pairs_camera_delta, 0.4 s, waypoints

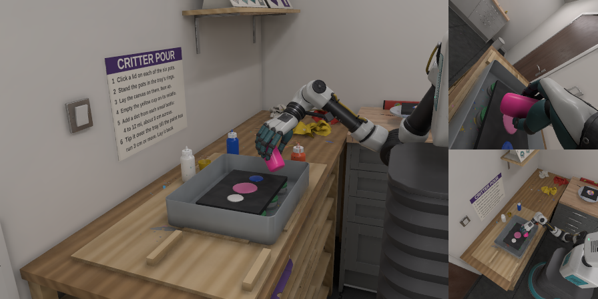R 144 19 1165, -36 91 20, -56 -4 -83, 43, tips 16 17 124, 21 75 125, 4 74 125, -12 71 121, -27 72 109. Base. Camera 568, -4 -95 -32

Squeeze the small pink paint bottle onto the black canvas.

position x=+1 y=+35 z=-101 rotation rx=-13.7 ry=+0.0 rz=-7.8 grip=-15 thumb thumb_x=-1 thumb_y=+16 thumb_z=-3 index index_x=+0 index_y=-11 index_z=-2 middle middle_x=+0 middle_y=-4 middle_z=-1 ring ring_x=+0 ring_y=-1 ring_z=+0 little little_x=+0 little_y=+0 little_z=+0 | base forward=+0 left=+0 turn_left=+0.0
